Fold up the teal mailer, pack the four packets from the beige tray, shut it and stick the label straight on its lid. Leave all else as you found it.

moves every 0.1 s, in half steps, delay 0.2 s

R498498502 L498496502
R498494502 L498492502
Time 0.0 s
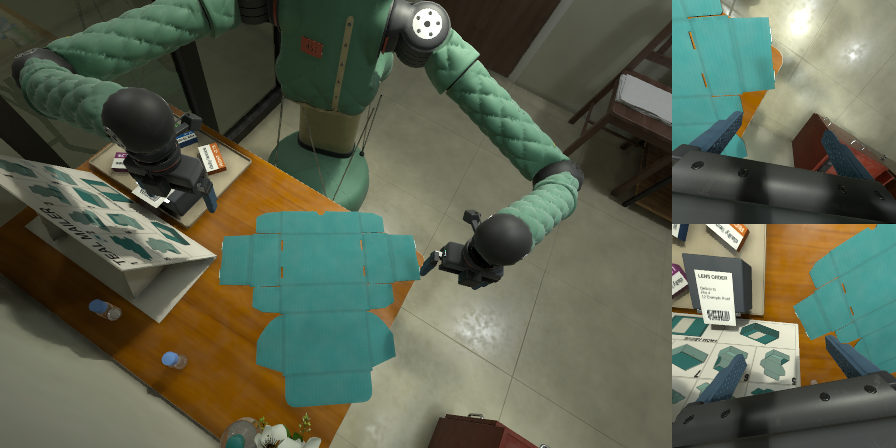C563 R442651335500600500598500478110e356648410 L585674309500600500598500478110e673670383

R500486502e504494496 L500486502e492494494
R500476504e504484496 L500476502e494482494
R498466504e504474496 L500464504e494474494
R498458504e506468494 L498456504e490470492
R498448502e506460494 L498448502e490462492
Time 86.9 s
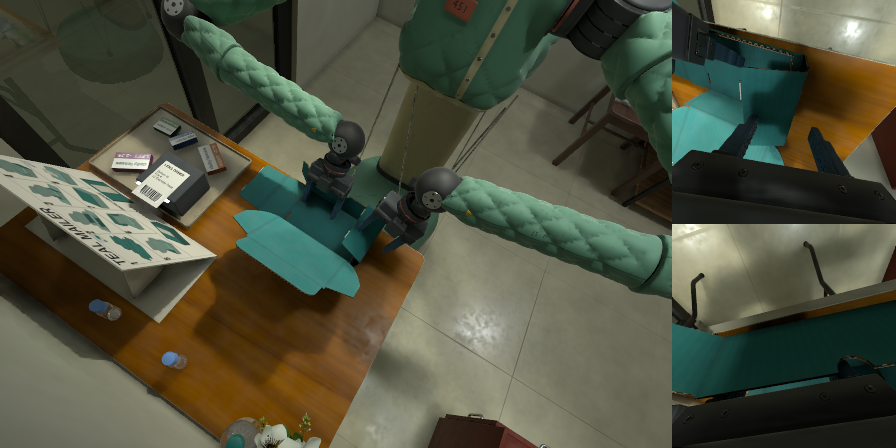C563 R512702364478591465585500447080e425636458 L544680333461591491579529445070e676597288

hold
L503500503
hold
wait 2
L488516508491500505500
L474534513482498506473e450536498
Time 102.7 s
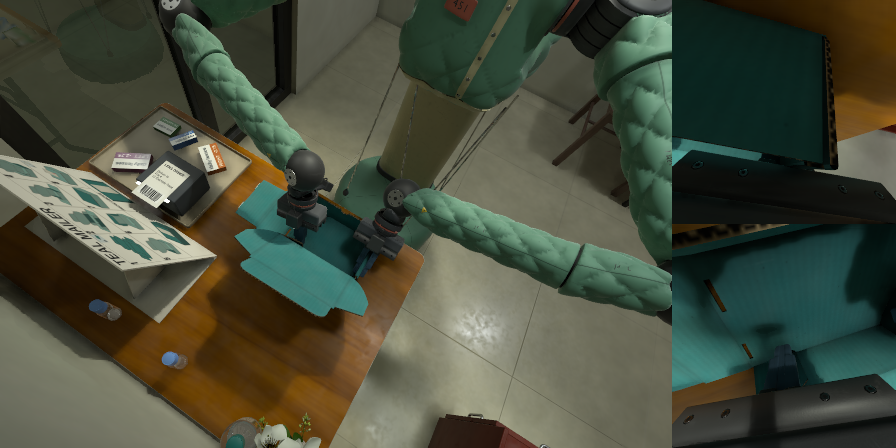C563 R500700337499593463587483454000e425635457 L538698317466574443586501450009e655610288

R490430566510500500500
R495438576511500499500e477458541
R500450582511500499500e481462546
R505460589510500500500e485470550
R516472592510500500500e489478548
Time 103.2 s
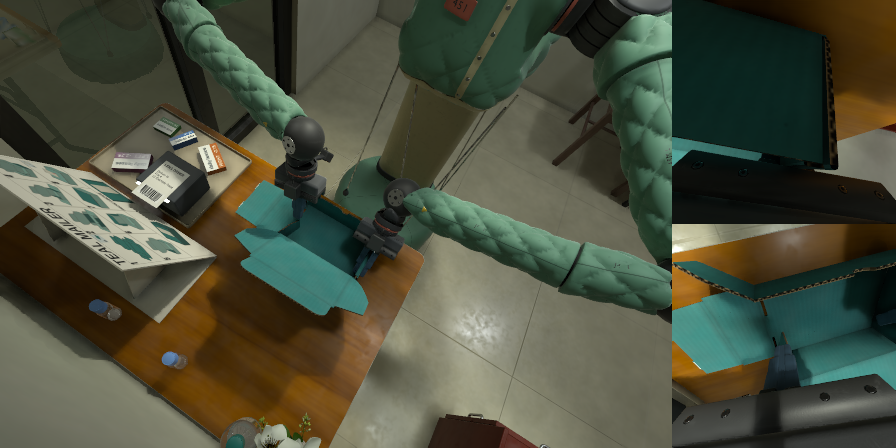C563 R498686352499595470587486452000e421627465 L538697318466574442586501450009e656610288

R526484593511498499500e493488543
R535500590511498499500e498498534
R540518581511500499500e501508524
R538548564511500496500e506522518
R525570536509500492500e509530515
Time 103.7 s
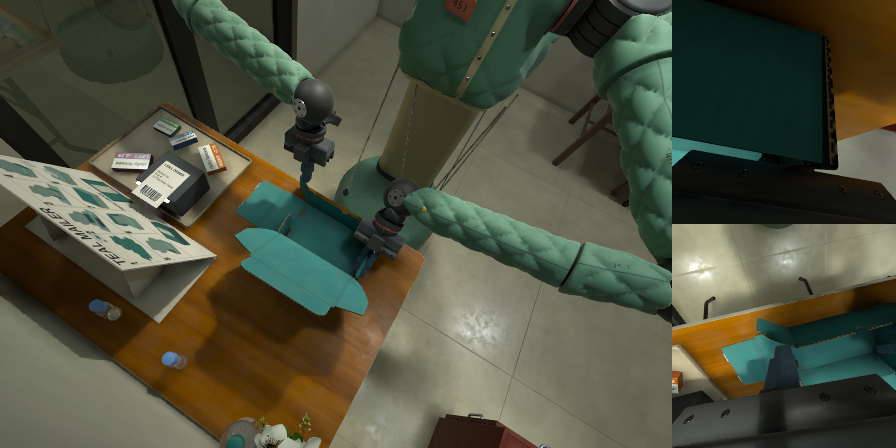C563 R504682376499598478587490452000e418621478 L538697318466574442586501449009e656610288

R495576509509498489500e506524518
R466566485507498488500e503510515
R442540461506500489500e499496502
R440512441506500489500e497490482
R460498422508498491500
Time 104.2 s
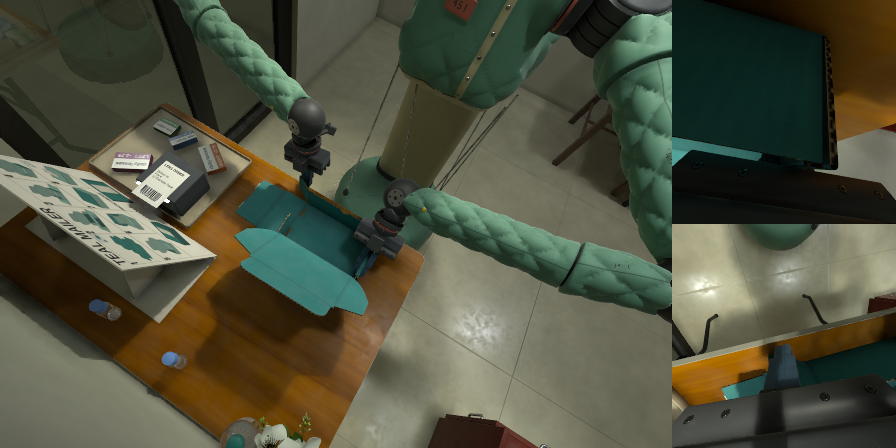C563 R502700380507599486586486452000e419626483 L538698317466574442586500449009e656610288

R494496415506498489500
R534498422505498481500
R566496440504498473500
R589496466504498470500
R588496489503500471500e516532467
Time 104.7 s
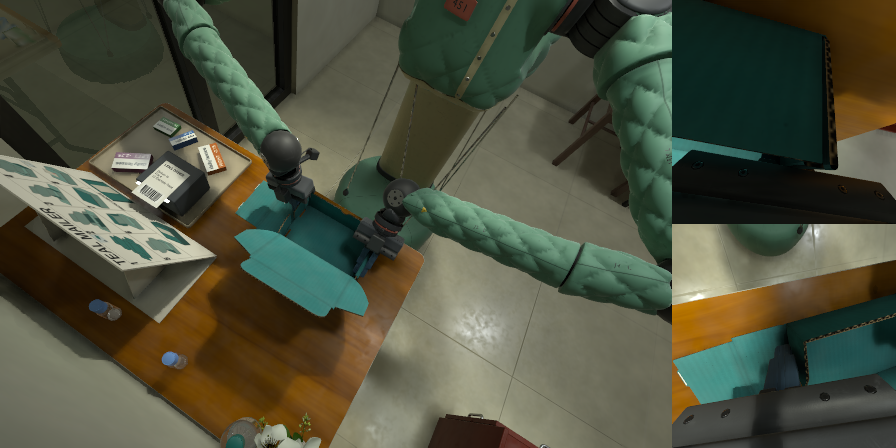C563 R500700361522597492585477452000e420628471 L538698317466574442587500450009e656610288

R561498501501500480500
R520492501
R482460501501500506500
R454424499502500514500
R437414505503500518500
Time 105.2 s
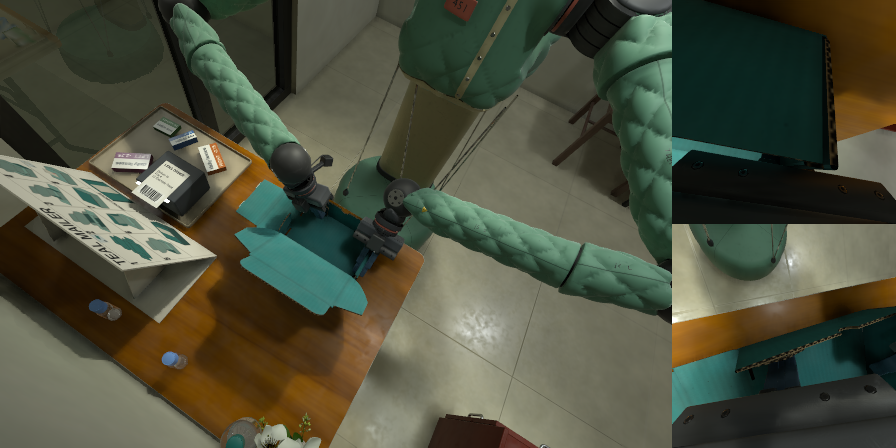C563 R513699358537593494580465452000e423634464 L538697318465574442586501449009e656610288

R427426513503500518500
R416454525503500518500e481450533
R407482536503500518500
R402500542503500518500
R404510543503500518500
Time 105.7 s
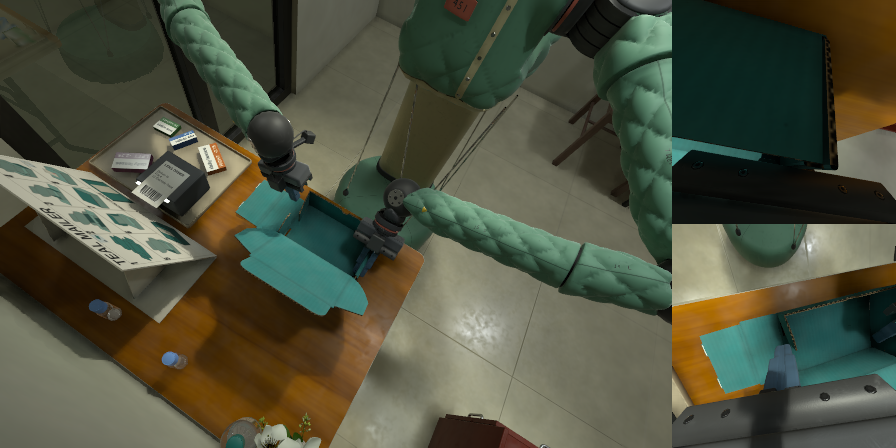C563 R494682361522597496585479451000e418620470 L538697317465574442586501449009e656610288

R408520544503500518500
R411528544503500518500
R414538546503500518500e498486547
R422542545503500515500e500486538
R455526528502500510500e501498521
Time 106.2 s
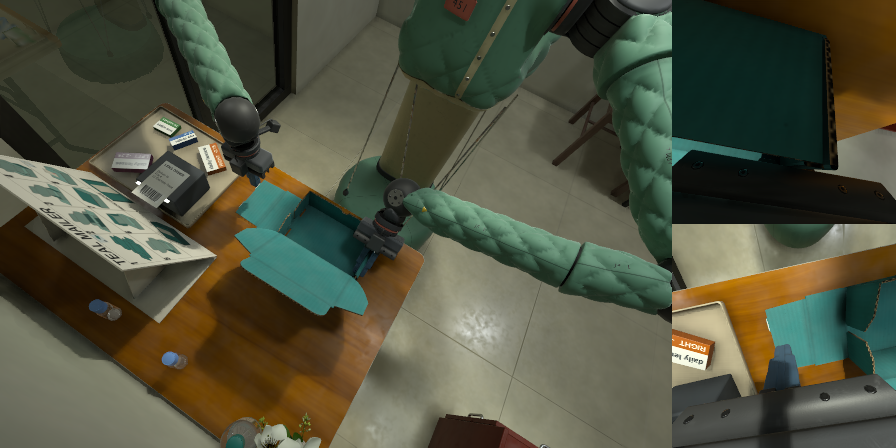C563 R468688373506600499587494451000e416614487 L538697317466574442586500449009e656610288

R487506510e502506501
Re501506493
hold
hold
hold
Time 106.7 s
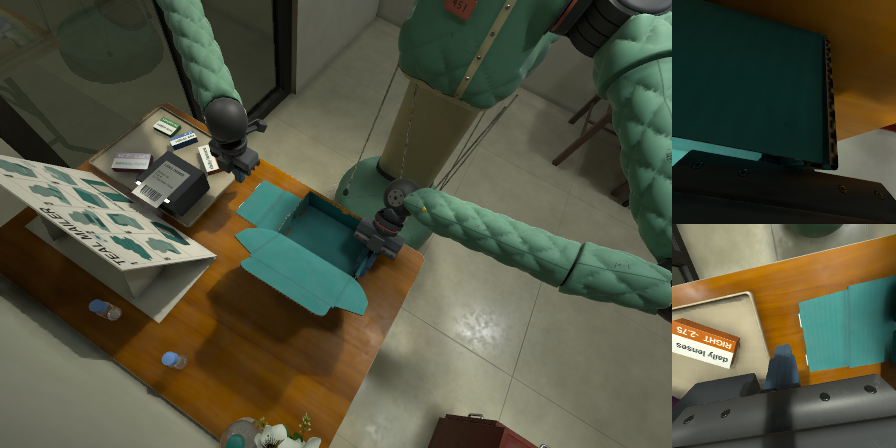C563 R459693378500600500587500451000e416612493 L538697317466574442586501449009e656610288

R503496503
R503494503
hold
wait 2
R511522483
R519546469499502502500
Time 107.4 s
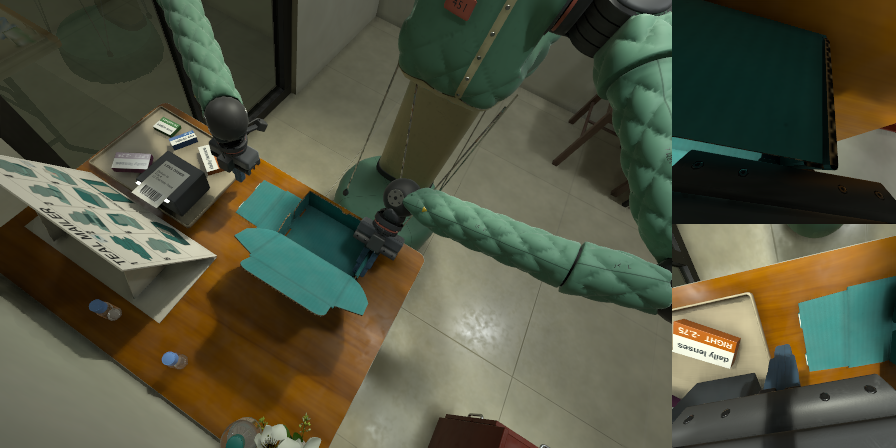C563 R459692378500600500587500451000e416612494 L538697317466574442586500449009e656610288

R520546475
R512526489
R507516498
R504512501
R503506500
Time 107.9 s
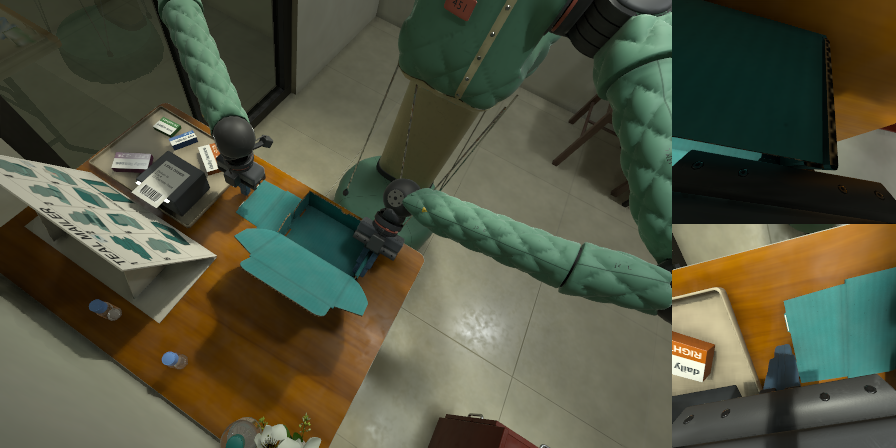C563 R462702373500600500586500450000e417617488 L538698317466574442586500449009e656610288

R501502498
R507500495
R512500494
R513498493
R513498493
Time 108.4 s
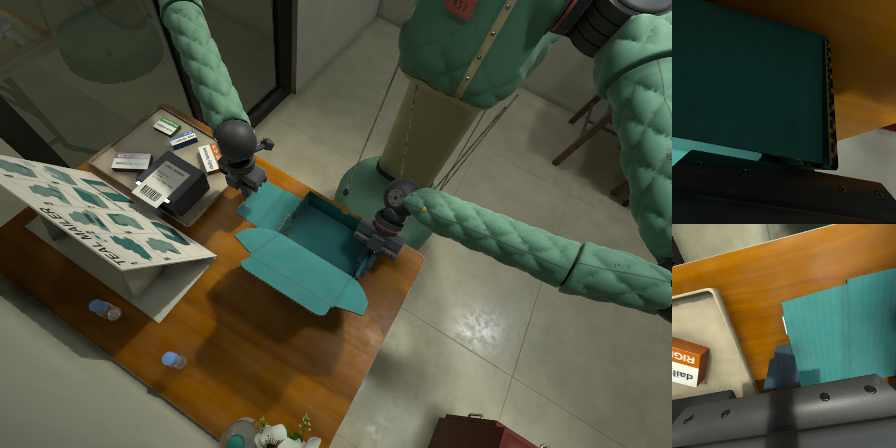C563 R463703373500600500586500450000e417619487 L538697317466574442586500449009e656610288

hold
R514494496
R513490497
R511486496
R511480496e499494489
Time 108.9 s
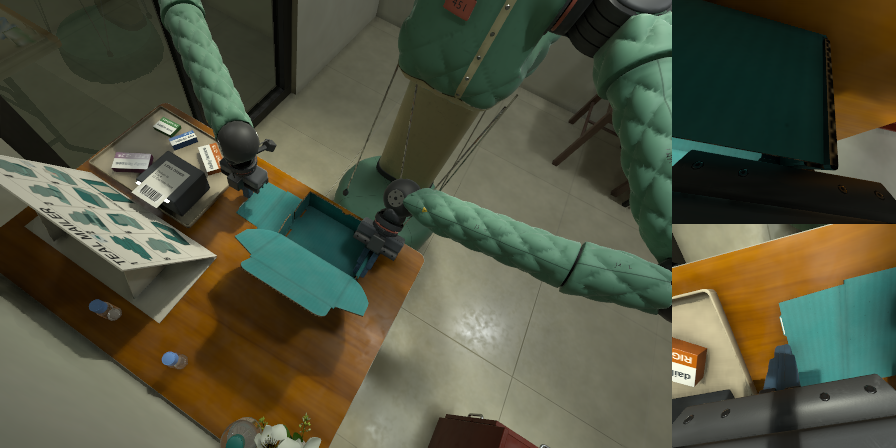C563 R464703372499600500586501450000e417619485 L538698317466574442586500449009e656610288

R512474494
R515470494497498495500
R518470494496498492500
R519468492495500491500
R516472493495500493500
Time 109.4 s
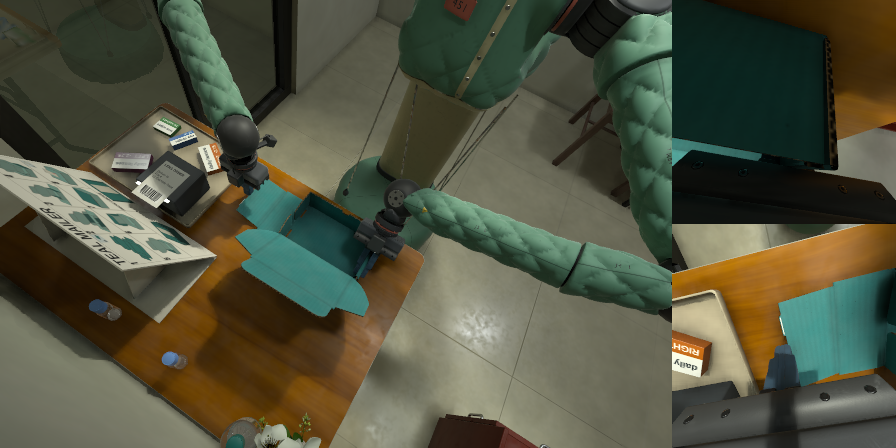C563 R465698372500600500586499450000e417617485 L538698317466574442586500449009e656610287

R496490505
R473512517
R472528519
R484532513
R496520505
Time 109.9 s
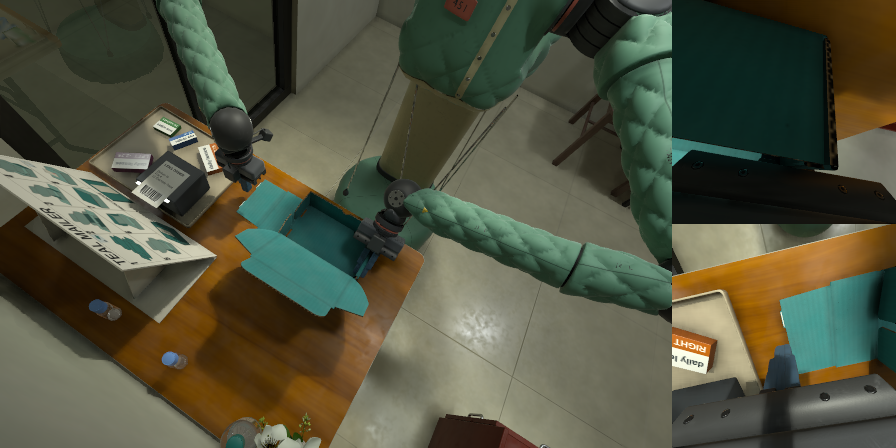C563 R463696373504600497586495450000e416615489 L538698317466574442586500449009e656609287

L501504498493498505500
R503498500
hold
R506496499500500500540
R524490489498500499540
R546488478498500496540e500510462
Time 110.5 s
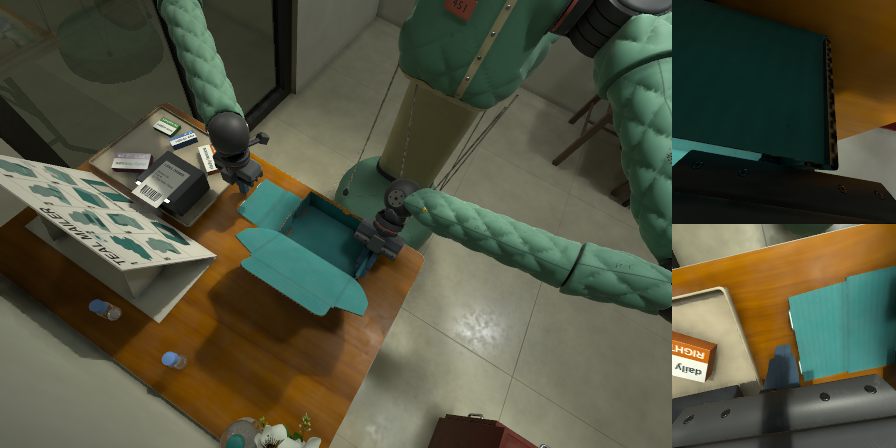C563 R461700374504600497586495450000e417617491 L538697317465574442586500449009e656609287

R551492475498500496540
R543498478498500496535
R531506484
R522512489
R512512494
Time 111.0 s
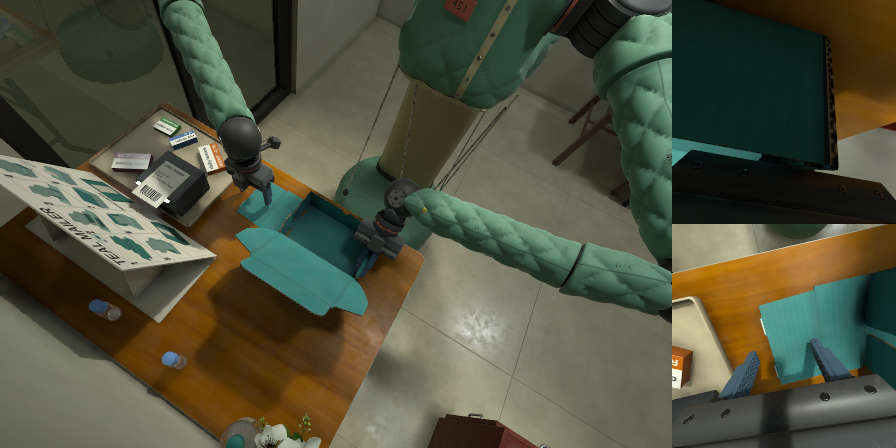C563 R470699370506600496586492450072e417619484 L538697317466574442586500449009e656610287

R507508498
R508504496
R511500496
R512498494
R512496494
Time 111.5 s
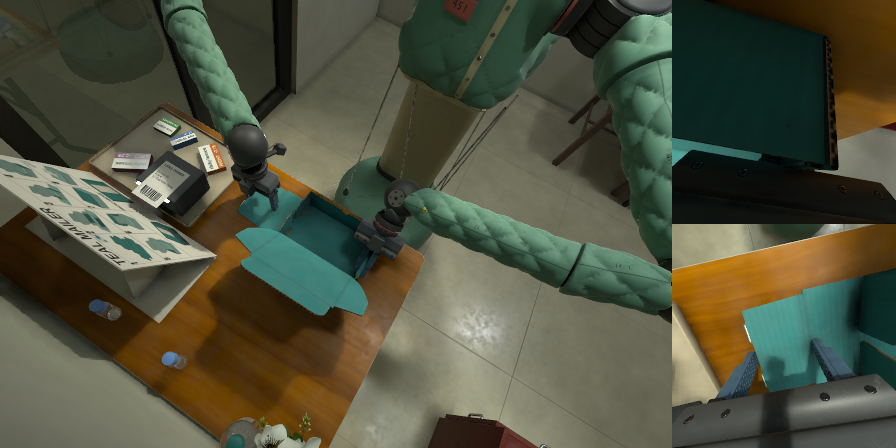C563 R474702367508600496586491450075e418621481 L538697317465574442586500449009e656610287

R512492494498500499500
R511486496
R511480496497500497500
R514474496497500495500
R515468494495500491500
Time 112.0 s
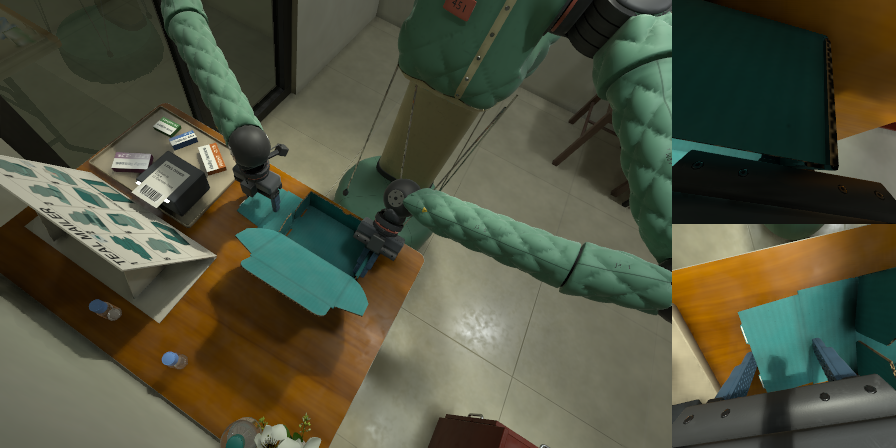C563 R474701367507600496586492449077e418621480 L538698317466574442586500449009e656609287

R515468494495500491500
R514480496
R510492498
hold
hold
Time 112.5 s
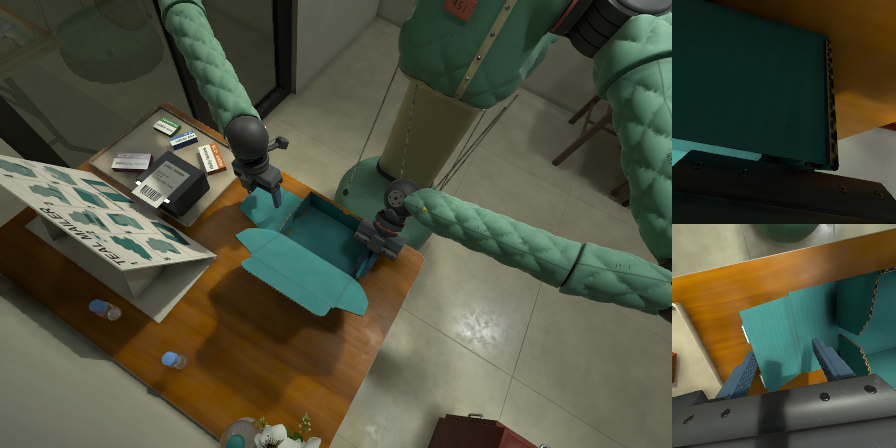C563 R476695366511599494585488449076e417620481 L538698317466574442586500449009e656610287

R514486496495500493500
R514474496495500491500
R492480507e496488517
R466492524498500496460e496480533
R451500532498500499460
